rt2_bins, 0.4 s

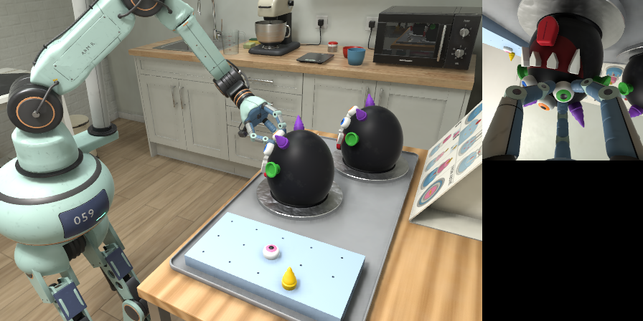R 461 365 145, 84 -31 -44, 46 83 30, 27, tips 0 -21 146, 19 12 145, -19 11 146. Base. Camera 893 -434 561, -50 72 -47, 83 55 -4

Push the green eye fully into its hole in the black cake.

0 122 130 131 128 128 128 232 128 126 129 130 130 129 126 129 129 128 128 128
